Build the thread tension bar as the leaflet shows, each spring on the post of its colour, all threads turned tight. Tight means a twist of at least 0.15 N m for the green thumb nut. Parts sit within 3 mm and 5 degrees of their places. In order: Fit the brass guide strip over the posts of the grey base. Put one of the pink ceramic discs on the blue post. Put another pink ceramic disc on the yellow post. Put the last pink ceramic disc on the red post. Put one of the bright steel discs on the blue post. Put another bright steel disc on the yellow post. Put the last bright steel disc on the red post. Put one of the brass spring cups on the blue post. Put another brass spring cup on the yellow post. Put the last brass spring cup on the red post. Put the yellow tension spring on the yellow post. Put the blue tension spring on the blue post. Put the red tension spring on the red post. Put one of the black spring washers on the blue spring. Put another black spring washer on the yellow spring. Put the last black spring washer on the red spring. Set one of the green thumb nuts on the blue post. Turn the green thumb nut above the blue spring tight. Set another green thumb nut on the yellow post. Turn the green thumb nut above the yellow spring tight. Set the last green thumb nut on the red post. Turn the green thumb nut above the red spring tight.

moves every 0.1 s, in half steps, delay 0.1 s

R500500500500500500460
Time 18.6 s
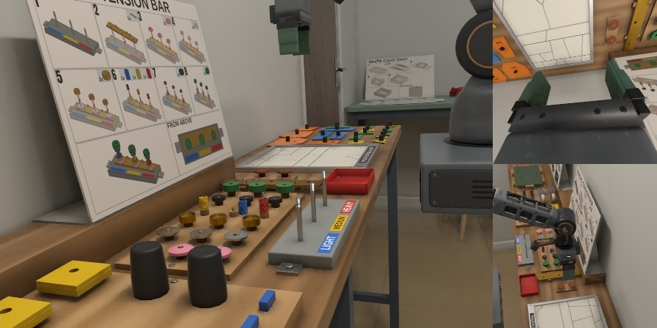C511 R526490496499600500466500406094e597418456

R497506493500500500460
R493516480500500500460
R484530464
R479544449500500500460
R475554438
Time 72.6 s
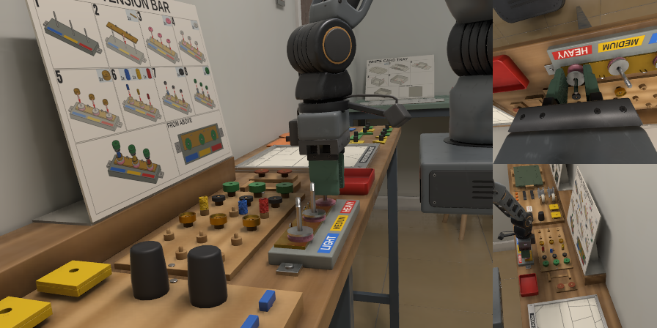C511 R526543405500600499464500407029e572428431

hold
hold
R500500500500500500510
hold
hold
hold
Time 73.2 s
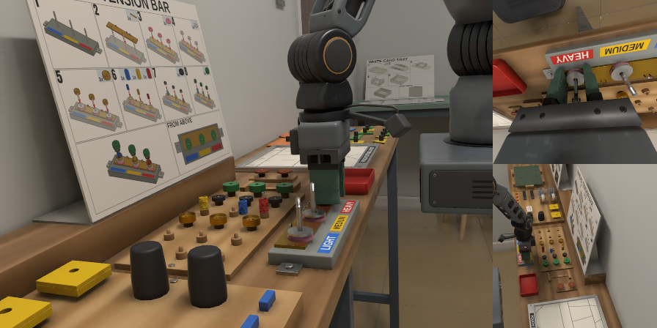C511 R526545405500600499464499407029e571429430

hold
hold
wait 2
R500484500
R500466500
R498448500
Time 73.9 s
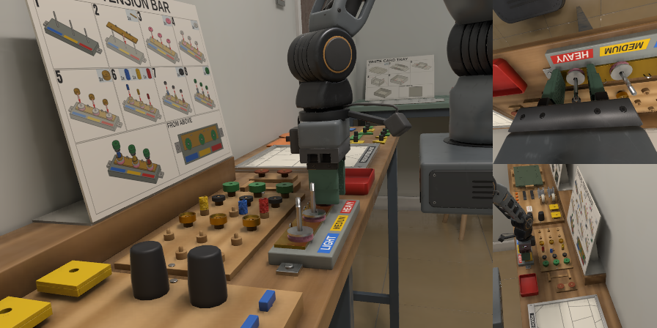C511 R526544405500600499464499407039e572428431

R493436497500500500493
R478448488
R461470479
R442502471
R431526465
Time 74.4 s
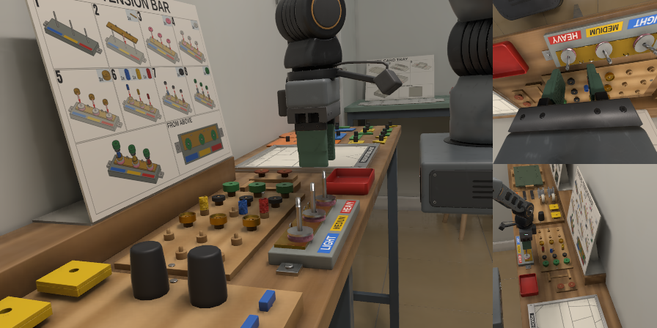C511 R521531402500600499464499407039e576425433

R428536462
R431536465
R444530471
R459522478500500502500
R476514487
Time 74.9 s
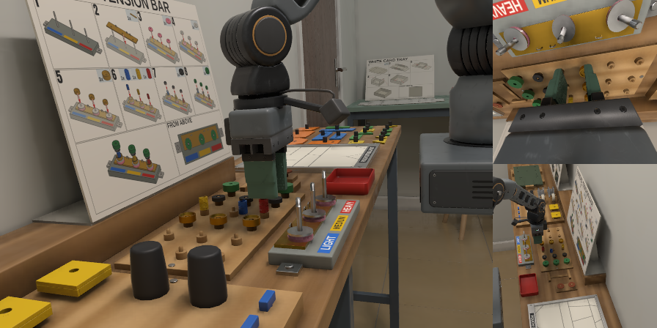C511 R503539392501600500464500407032e561437425

R487508493
hold
hold
hold
R500510500
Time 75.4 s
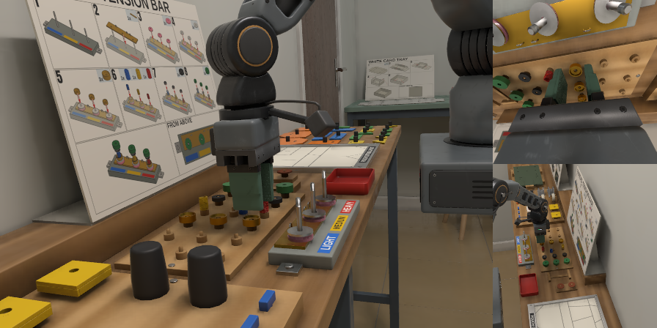C511 R499541390500600500464500407032e558440424

R500520500
R500524500
R500524500
R500518500
R500510500
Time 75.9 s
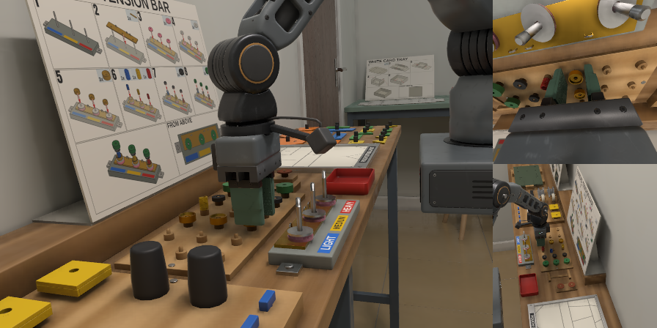C511 R499547390500600500464500407032e556443423

hold
hold
R500500500500500500484
hold
hold
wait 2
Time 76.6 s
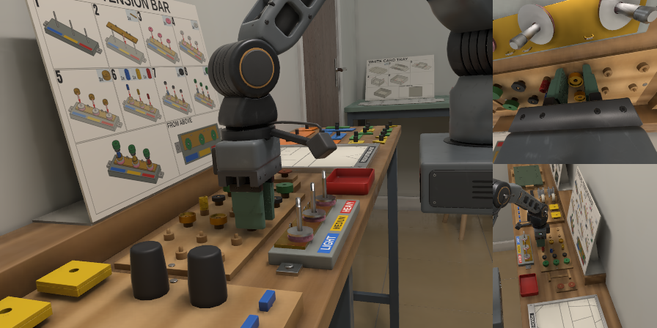C511 R499547390500600500464500407024e556443422

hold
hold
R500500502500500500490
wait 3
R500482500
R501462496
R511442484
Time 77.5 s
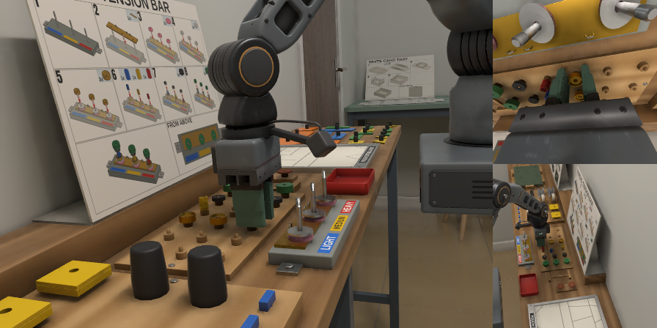C511 R499546390500600500464500407023e556442423

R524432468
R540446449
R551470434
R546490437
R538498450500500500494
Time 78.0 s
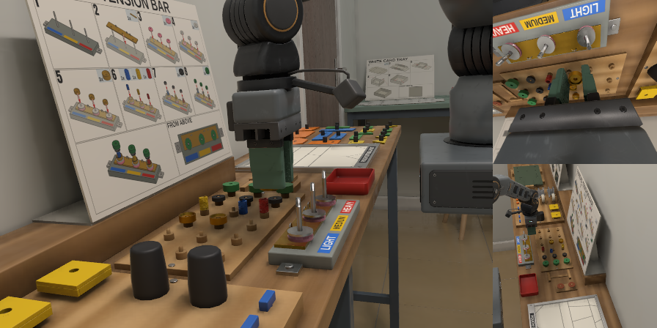C511 R508532380500600500464500407021e565436421

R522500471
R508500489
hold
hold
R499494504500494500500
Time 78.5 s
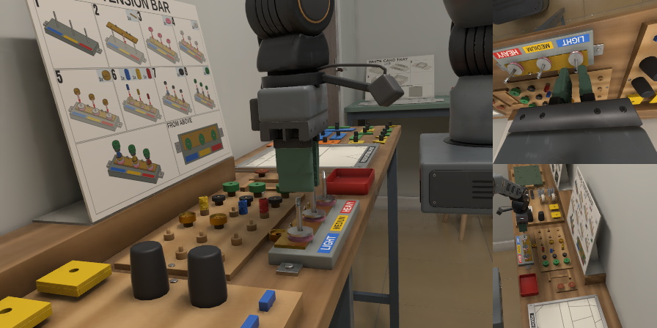C511 R513532372500600500464500407015e568436418

R499488508498484500485
R497494516496466499500
R497506526496448497500
R496516532494438497500
R496520532493432497500
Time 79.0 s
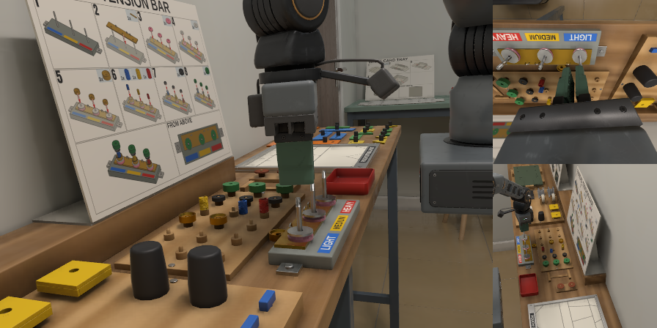C511 R513531376501600498488498401003e568435420

R494520531494432497500
R496522534494430497500
R498524534493430497500
R498524534493430497500
R496524534494432497500
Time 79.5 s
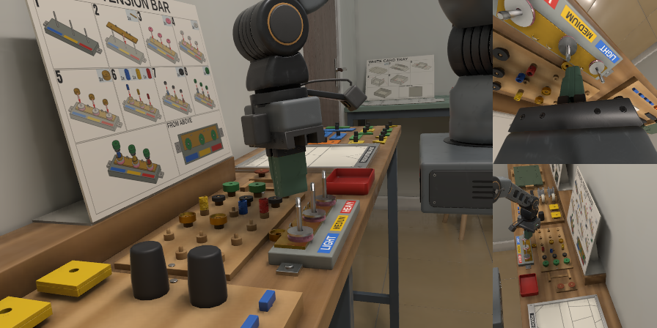C511 R511537385507600494552491415000e564436424

R496522534494432497500
R497520528494440499500
R498516522496454499500
R497510514498470500500
R499508508498484500500
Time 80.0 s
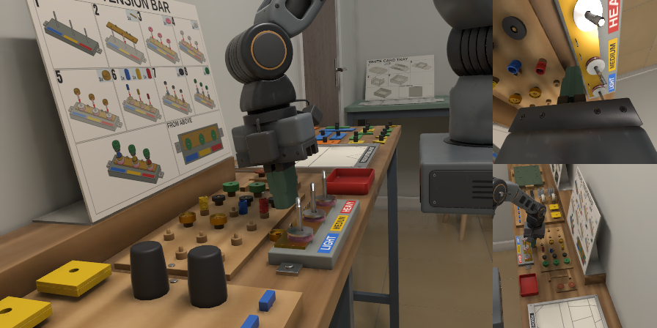C511 R510543393512599495589487457000e560438426

R499516504
R500526502500498500500
R500526500
R500520500
R499512496
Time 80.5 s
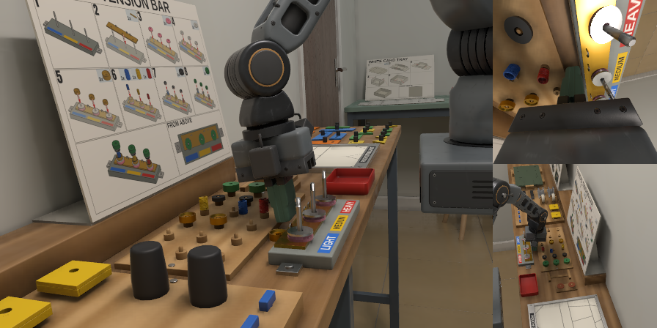C511 R510548394513599495592486465000e557440425

R496508489
R495504483
R494500479
R490500478
R490500478
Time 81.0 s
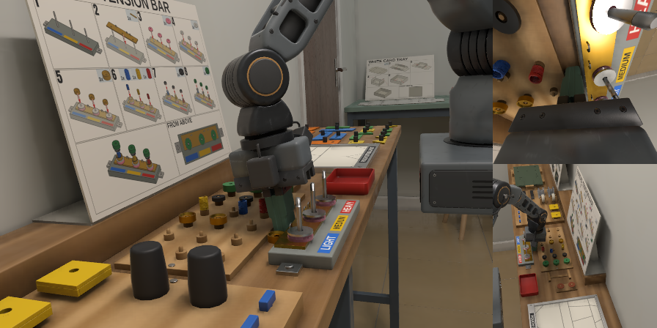C511 R509550391513599495592486464000e556443423

R490500476
R490500476
R490500476
R490500476
R490500476
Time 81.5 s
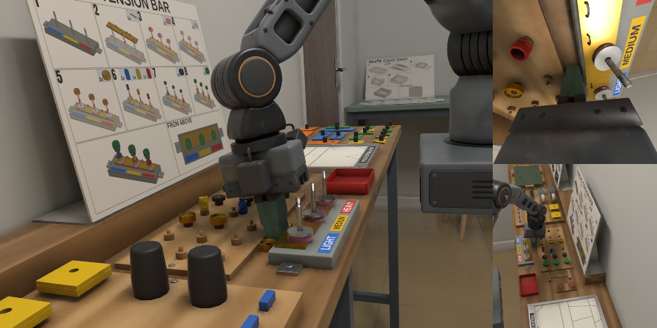C511 R506550384513599495592486464000e555446420

R490500476
R490500476
R492500478
R490500478
R490500476
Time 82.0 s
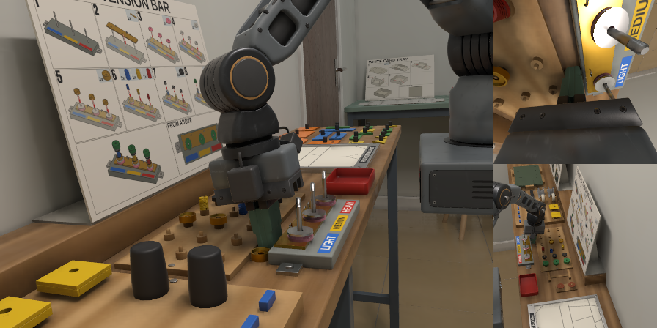C511 R504550377513599495592486464000e553449416

R490500476
R490500476
R490502478
R490500476
R492500476
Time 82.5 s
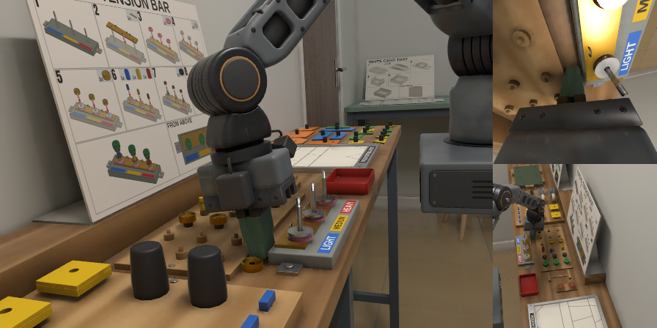C511 R501550371513599495592486464000e552454413

R492500478
R493494484
R496484491
R497468495
R498458498
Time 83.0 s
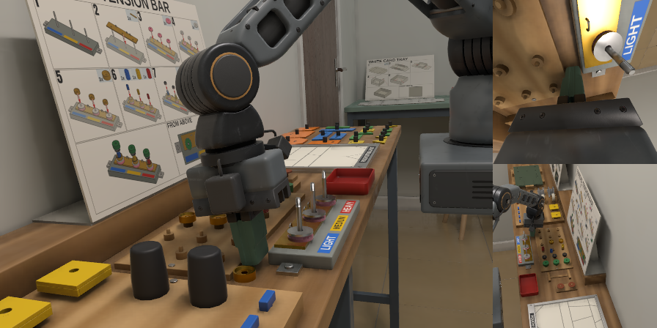C511 R499549366513599495592486464000e552456411

R500466500
R500478500
hold
hold
hold
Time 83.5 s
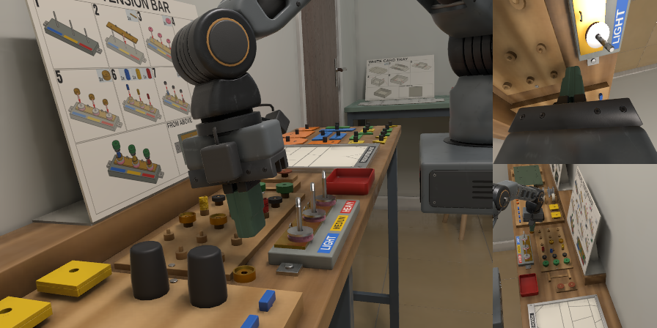C511 R499541365513599495592486464000e553453412

R500500498502518500532
R499502494504536501500
R500502490504552499500
R498504487504566499500
R498504487506572501500
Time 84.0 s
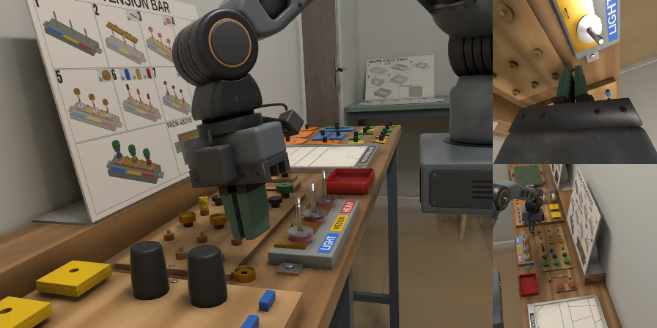C511 R499542364512599494581487443009e553453412

R498504489506570501500
R498504489506572501500
R498504489506572501500
R500504488506570501500
R500504488506570501500
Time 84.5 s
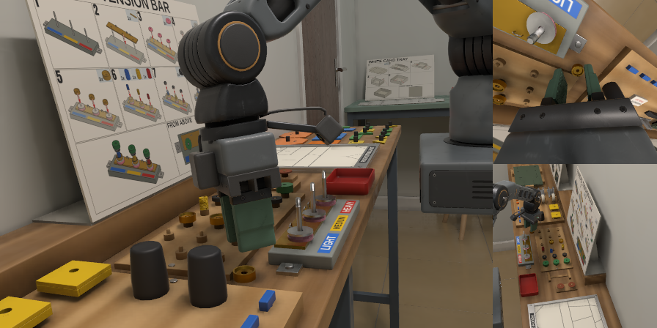C511 R498543360506600493518492402032e554454410

R498504489504572499500
R498502489504572499500
R498502489506572501500
R500504490506572501500
R500504490506572501500
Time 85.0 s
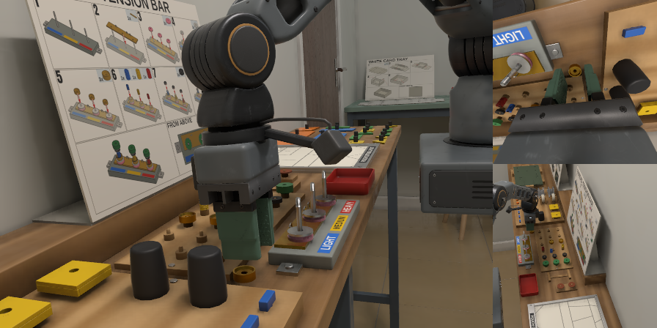C511 R498544357502600495458496409032e555455408

R498504489506570501500
R500504490504564501500
R500502492504554501500
R499500496504536501500
R500500498502520500500
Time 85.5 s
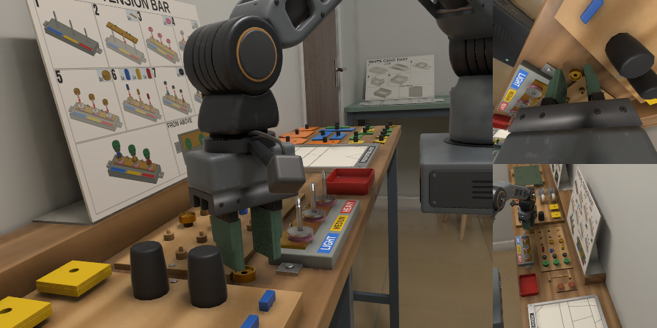C511 R498545355500600499413499451032e555458405

hold
R500500500500502500500
hold
hold
R500498502500488500500
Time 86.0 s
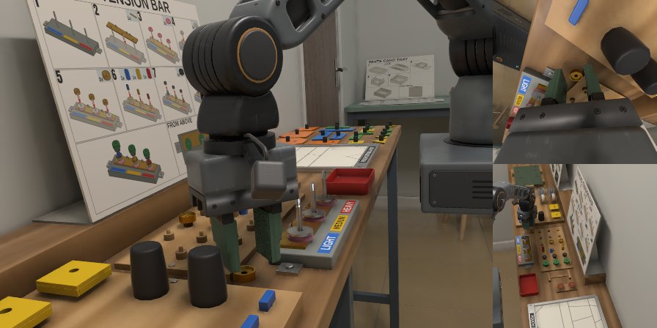C511 R498545354500600500409500460032e555459405

R501496504500476500500
R501494504498470500500
R501494504498468498500
R501494506500468498500
R499494506500466500500
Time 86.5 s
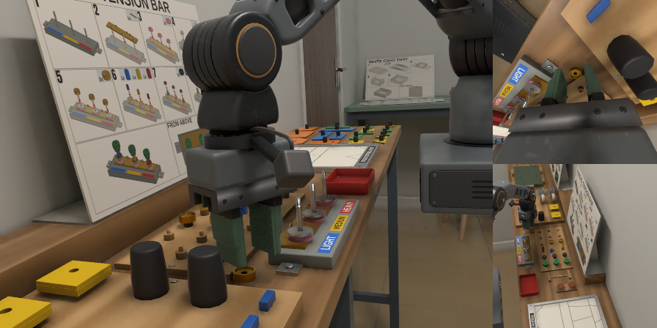C511 R498544355500600500421500439032e555457406

R499494506500468500500
R501494506500468500500
R501494506500468500500
R501494504500468500500
R501494504500468500500
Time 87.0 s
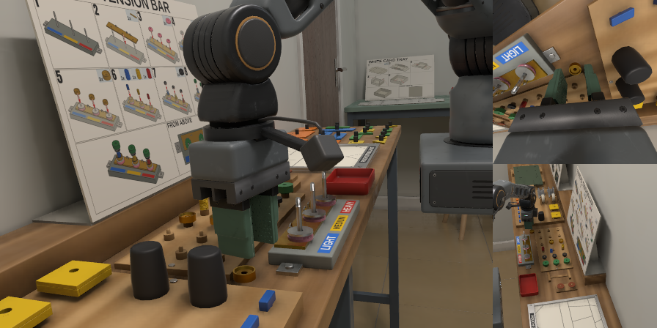C511 R498542357500600500444500417032e555456407

R501494504500470500500
R499496504500478500500
R499498504500484500500
hold
hold
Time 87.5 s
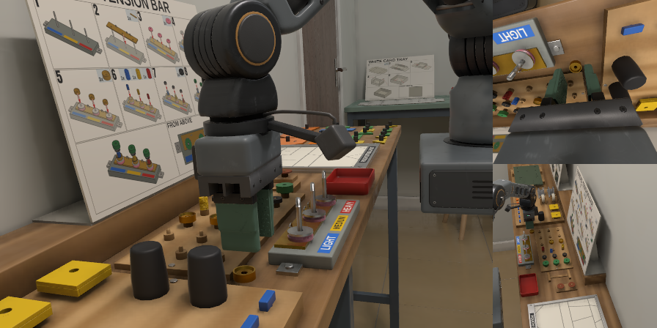C511 R498541358500600500464500407032e556455407

hold
R500514500
R502530500
R502540500
R500540500
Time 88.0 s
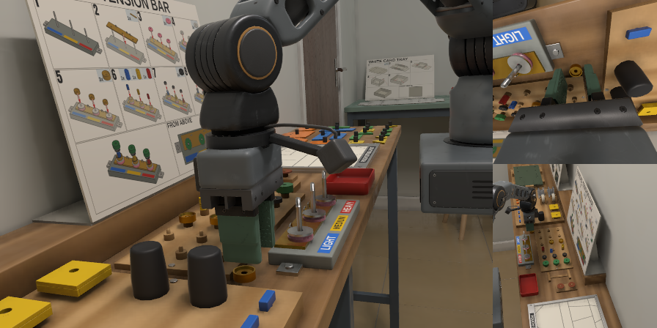C511 R498547358500600500464500407032e555457406

R500528500
R500516500
R500508500
hold
hold
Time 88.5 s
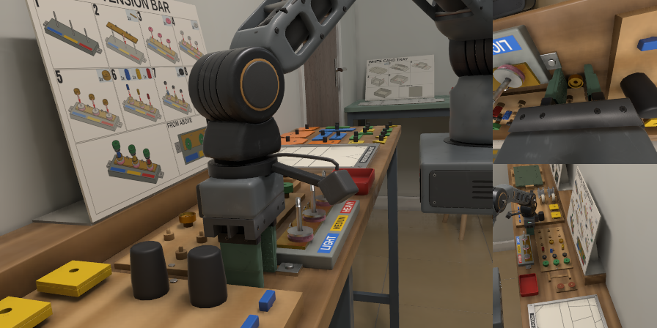C511 R498551358500600500464500407032e554460406

R500498502500500500484
hold
hold
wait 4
R502500500500500500490
hold
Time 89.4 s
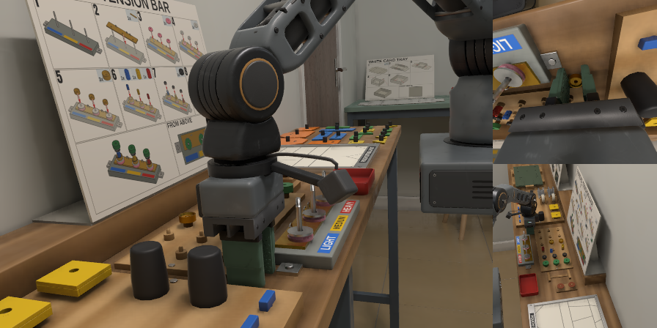C511 R498551358500600500464500407023e554459406

R500500500
hold
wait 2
R500482500
R502460500
R509434508
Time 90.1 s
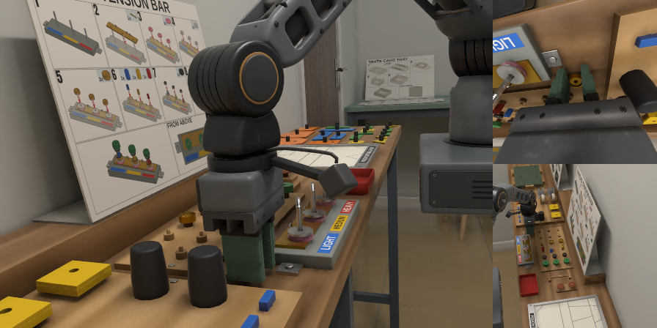C511 R498548358500600500464500407023e554459406

R519422516
R542430534
R560452548
R558476548
R548494539
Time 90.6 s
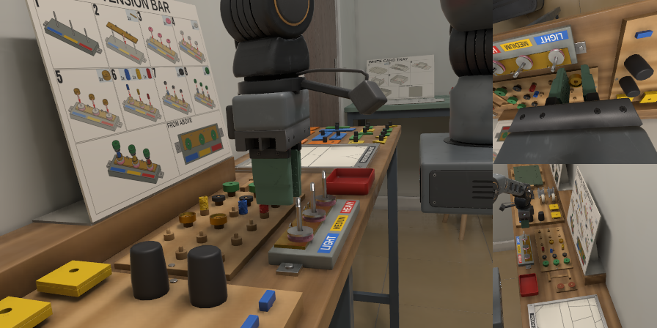C511 R508532366499600500464500407023e563442413

R534500527
R518500514
R507500505
hold
R500500500
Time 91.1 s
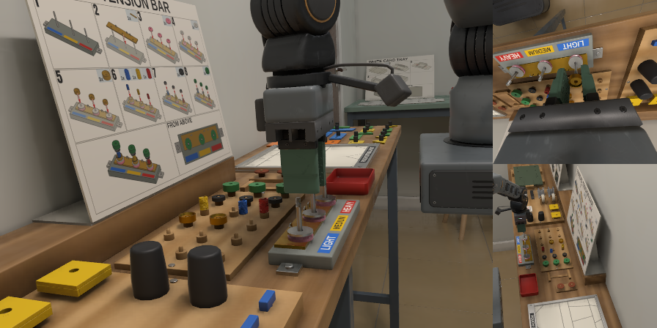C511 R515532371500600500464500407023e568436417

hold
R500502500
R500508500
R498518502
R498526502
R500532500
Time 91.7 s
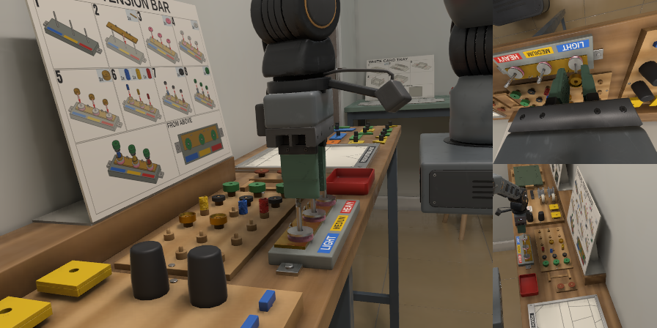C511 R514534371500600500464500407023e567437417

R500538500
R500540500
R500530500
R500516500
hold
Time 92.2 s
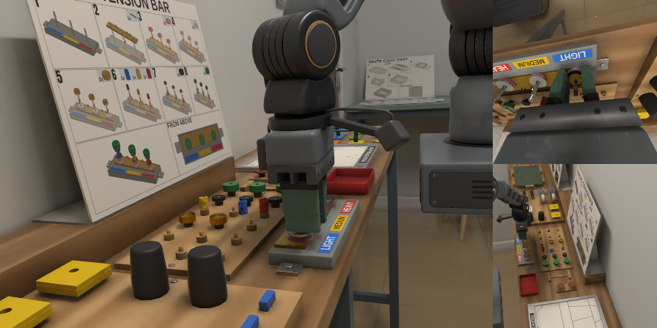C511 R514543371500600500464500407023e564441414

hold
R500502500500500500510
hold
hold
hold
hold
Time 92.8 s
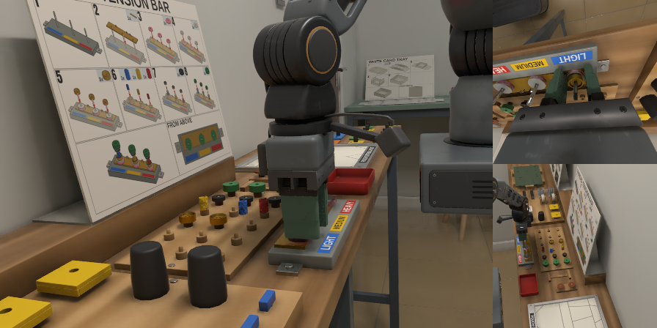C511 R514544371500600500464500407033e564441414

hold
R500482500
R497464504
R485462515
R466472528
R447490545
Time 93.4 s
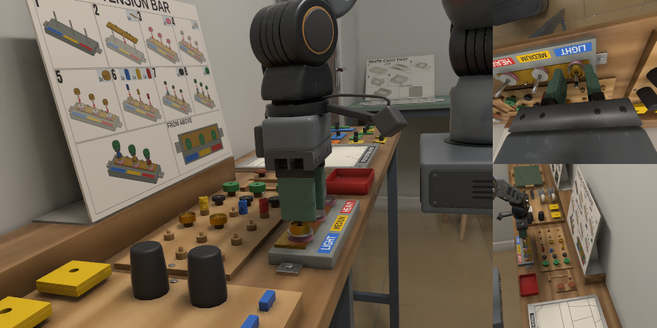C511 R513538373500600500464500407033e565439416

R434506561
R429514566
R429516564
R443514552500500500500
R456510541
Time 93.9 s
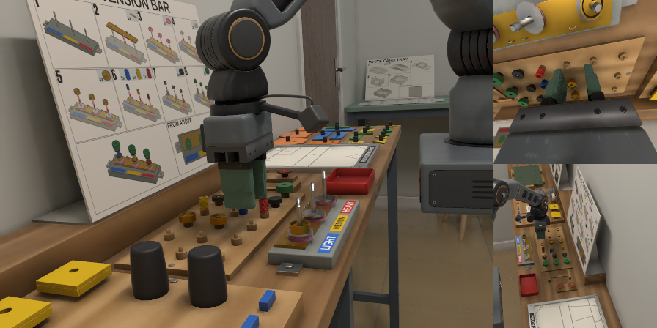C511 R495539388500600500464500407033e556443423

R473506525
R485504514
hold
hold
hold
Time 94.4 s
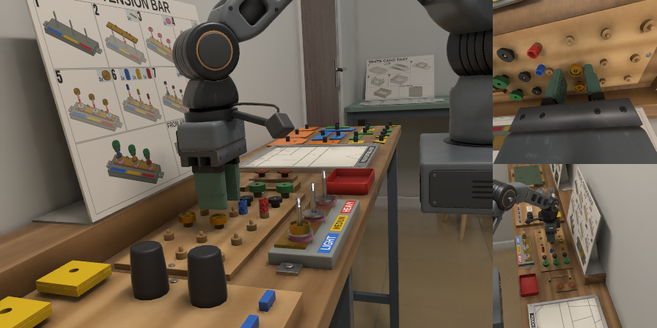C511 R488541395500600500464500407033e552446425

R500510500
R500520500
R500524500
R500522500
R500516500
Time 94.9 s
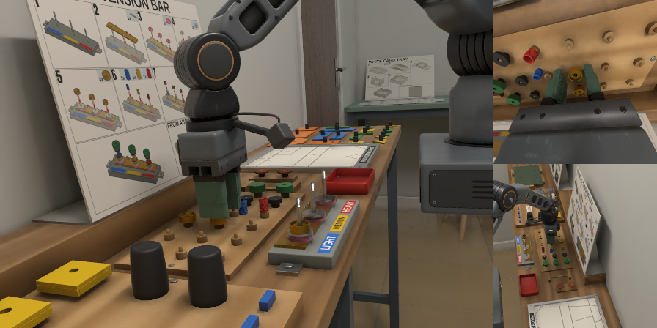C511 R488545395500600500464500407033e551447424

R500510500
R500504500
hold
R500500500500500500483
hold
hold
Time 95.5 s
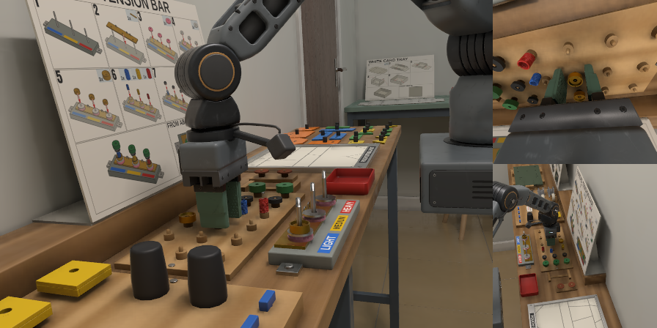C511 R488547395500600500464500407033e550449424

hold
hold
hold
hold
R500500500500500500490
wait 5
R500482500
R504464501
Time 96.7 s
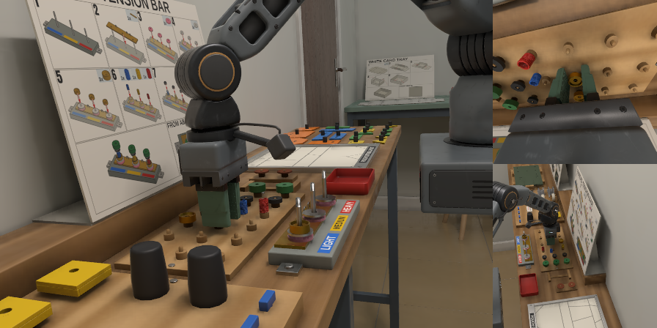C511 R488547395500600500464500407023e550449424

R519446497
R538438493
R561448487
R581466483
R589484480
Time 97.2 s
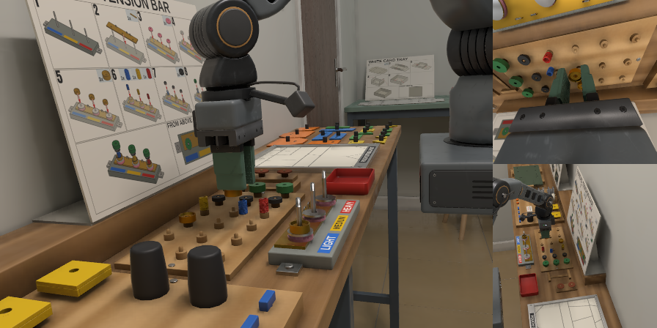C511 R496534393500600500464500407017e559438426

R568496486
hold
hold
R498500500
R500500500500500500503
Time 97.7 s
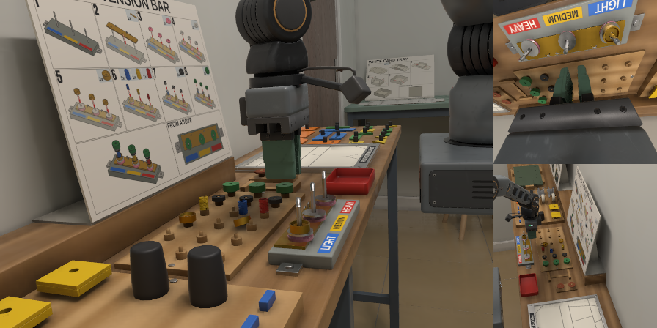C511 R510532390500600500464500407013e567432426

hold
hold
R487504504500500500535
R470510509
R453520514
R442524518
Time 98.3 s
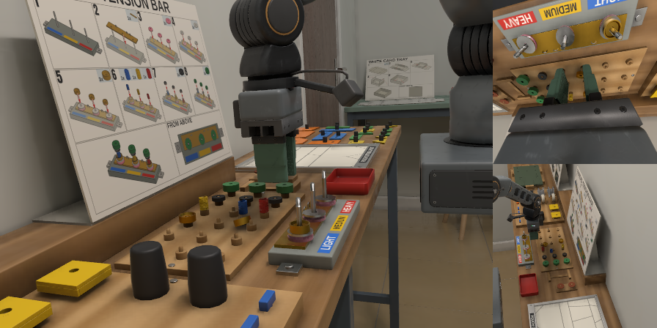C511 R505534391500600500464500407037e563436426

R446522516
R457516512
R472510507
R485506503
R493502503
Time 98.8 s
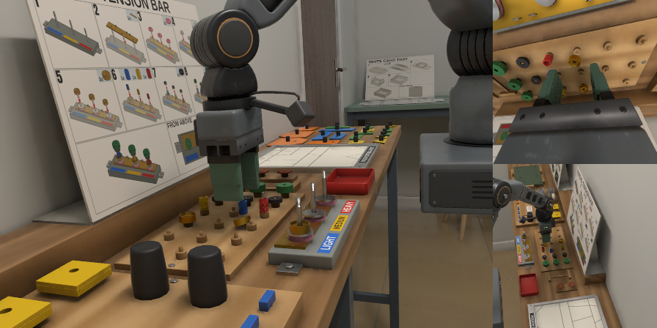C511 R494538394500600500464500407048e556441426

hold
hold
hold
R502502498495510495484
R504504499490518488500
